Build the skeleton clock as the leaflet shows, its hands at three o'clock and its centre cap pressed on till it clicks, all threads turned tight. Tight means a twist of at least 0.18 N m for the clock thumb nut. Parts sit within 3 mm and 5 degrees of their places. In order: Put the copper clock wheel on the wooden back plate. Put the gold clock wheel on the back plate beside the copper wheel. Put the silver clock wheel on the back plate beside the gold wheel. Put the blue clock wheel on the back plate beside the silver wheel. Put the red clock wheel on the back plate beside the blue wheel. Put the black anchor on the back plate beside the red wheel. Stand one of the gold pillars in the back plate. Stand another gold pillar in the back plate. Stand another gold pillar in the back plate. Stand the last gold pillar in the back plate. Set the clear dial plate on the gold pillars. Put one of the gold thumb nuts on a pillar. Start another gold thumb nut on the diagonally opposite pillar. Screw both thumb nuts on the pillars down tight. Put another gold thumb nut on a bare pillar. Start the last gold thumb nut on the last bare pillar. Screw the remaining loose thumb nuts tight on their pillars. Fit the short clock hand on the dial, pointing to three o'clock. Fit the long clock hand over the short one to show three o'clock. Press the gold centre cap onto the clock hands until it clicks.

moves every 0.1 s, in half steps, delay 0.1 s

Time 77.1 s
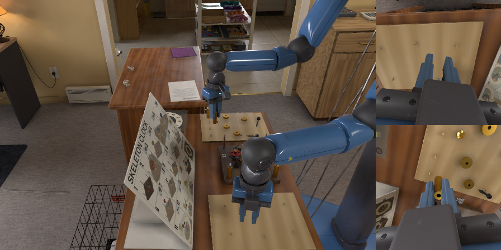C536 R524663487500600500585500553014e601602506 L537668371500600500402500520020e613605397

R526460396
R523468412
R513488441
R506508470
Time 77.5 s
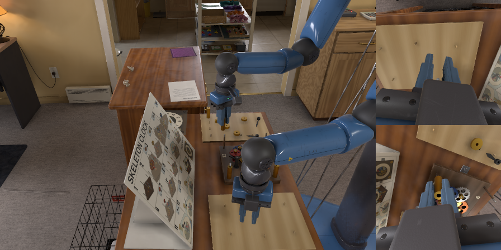C536 R529656466500600500585500553014e602601499 L537668371500600500402500520020e613605397

R503510490
hold
hold
hold
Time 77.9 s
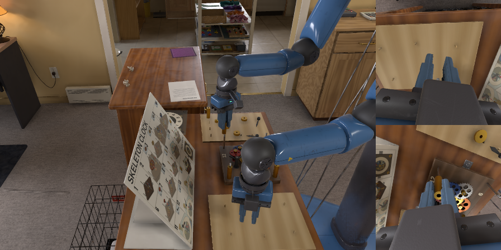C536 R530657464500600500585500553014e602601497 L537668371500600500402500520020e613605397

hold
R502500500
R502504498
R502508498
R502510498
